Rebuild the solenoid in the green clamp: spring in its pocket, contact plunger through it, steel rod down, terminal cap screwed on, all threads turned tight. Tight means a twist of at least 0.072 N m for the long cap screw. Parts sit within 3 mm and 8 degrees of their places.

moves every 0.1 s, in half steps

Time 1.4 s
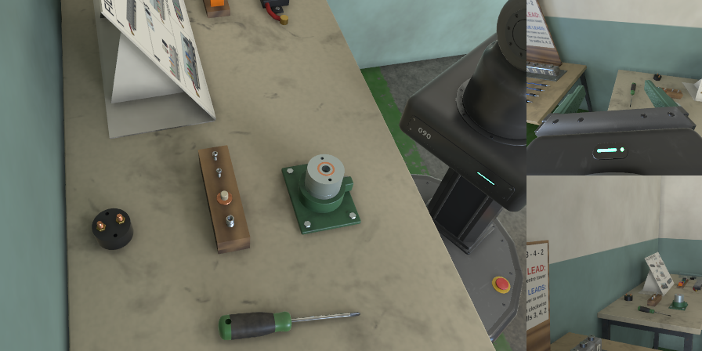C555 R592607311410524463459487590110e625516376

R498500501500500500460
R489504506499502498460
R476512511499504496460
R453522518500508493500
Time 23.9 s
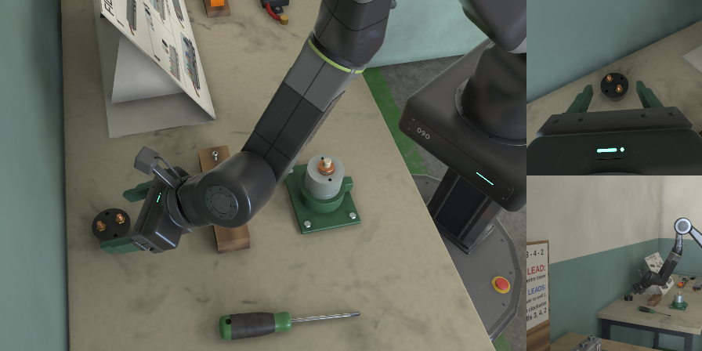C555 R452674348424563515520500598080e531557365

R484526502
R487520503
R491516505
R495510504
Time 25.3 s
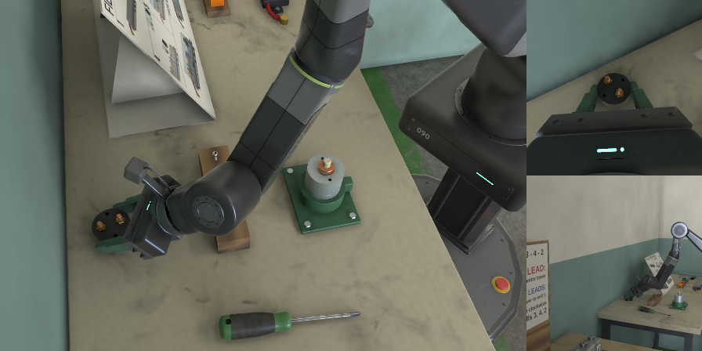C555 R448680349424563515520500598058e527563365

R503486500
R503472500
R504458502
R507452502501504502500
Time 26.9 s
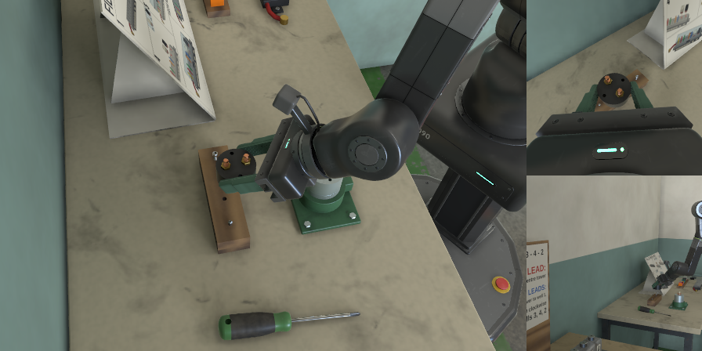C555 R498654361427563526534500594058e558532367

R602486528500510500500
R601486526500508500500
R595488525500508500500
R587490524500506500500
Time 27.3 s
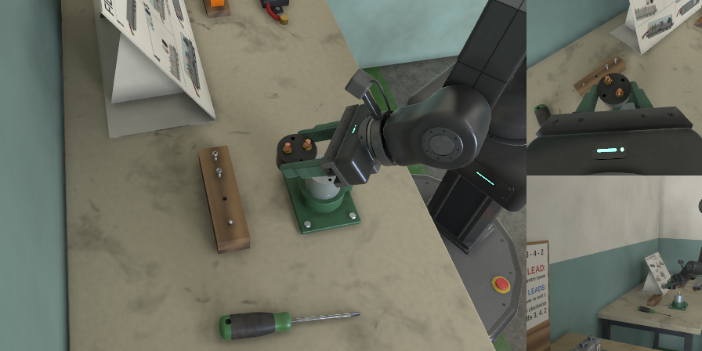C555 R519651366428563531540500592058e571527365

R571496521500506500500
R555502516
R535508509502504499500
R516512505
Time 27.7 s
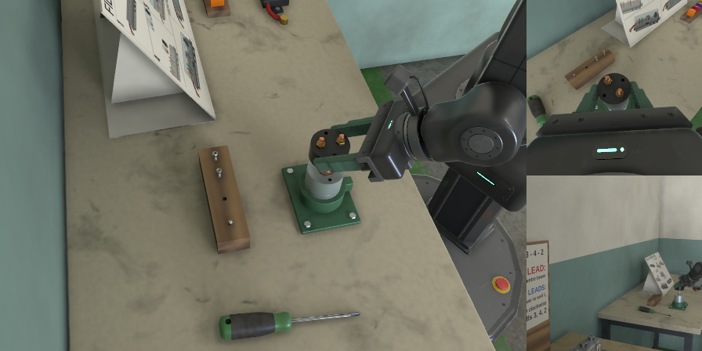C555 R529652369429563533542500591058e577526362

R507508502
hold
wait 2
R500500500
hold
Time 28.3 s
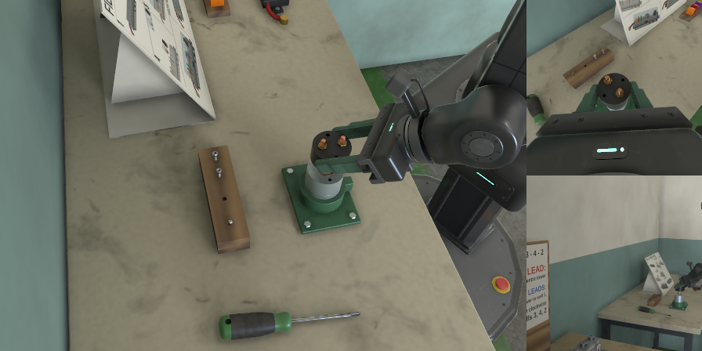C555 R530653369429563533542500591058e576527360

R501502502
R501506502
R501512502
R500518500
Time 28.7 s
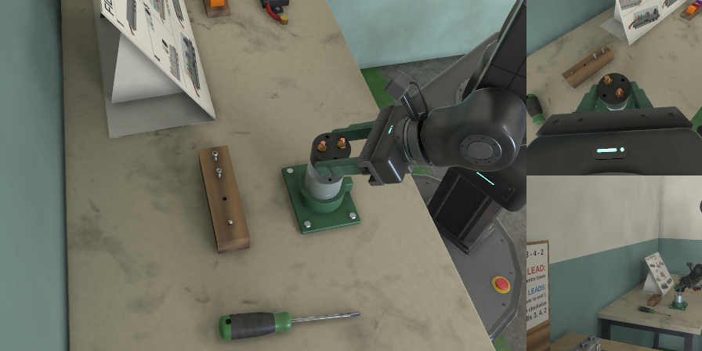C555 R530654369429563533542500591058e575528358

R500522500
R501522502
R501518502
R501512502
